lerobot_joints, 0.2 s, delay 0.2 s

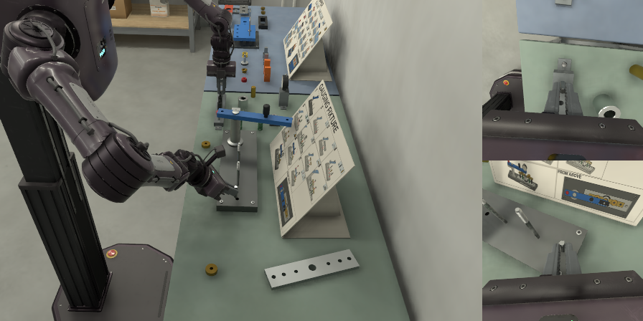R joints 67 47 -126 110 12 -39 -98, 450 -85 929, 61 35 -71, 49 -87 0, 9. L joints 82 73 -124 79 -49 5 9, 392 515 905, -1 0 -100, 100 -1 -1, 8. Torso joints 902. Base. Camera 464 -946 1754, 1 77 -64, 100 1 3
{"right_j1.pos": 66.6, "right_j2.pos": 46.7, "right_j3.pos": -125.6, "right_j4.pos": 109.9, "right_j5.pos": 12.5, "right_j6.pos": -38.6, "right_j7.pos": -98.0, "right_grip.pos": 8, "left_j1.pos": 82.3, "left_j2.pos": 72.8, "left_j3.pos": -124.3, "left_j4.pos": 79.4, "left_j5.pos": -48.7, "left_j6.pos": 4.8, "left_j7.pos": 8.7, "left_grip.pos": 8, "t1.pos": 901.9, "forward.pos": 0.0, "left.pos": 0.0, "turn_left.pos": 0.0}

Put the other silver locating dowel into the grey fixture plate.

{"right_j1.pos": 65.9, "right_j2.pos": 45.3, "right_j3.pos": -124.9, "right_j4.pos": 107.9, "right_j5.pos": 11.6, "right_j6.pos": -37.7, "right_j7.pos": -96.7, "right_grip.pos": 0, "left_j1.pos": 82.3, "left_j2.pos": 72.8, "left_j3.pos": -124.3, "left_j4.pos": 79.4, "left_j5.pos": -48.7, "left_j6.pos": 4.8, "left_j7.pos": 8.7, "left_grip.pos": 0, "t1.pos": 901.9, "forward.pos": 0.0, "left.pos": 0.0, "turn_left.pos": 0.0}
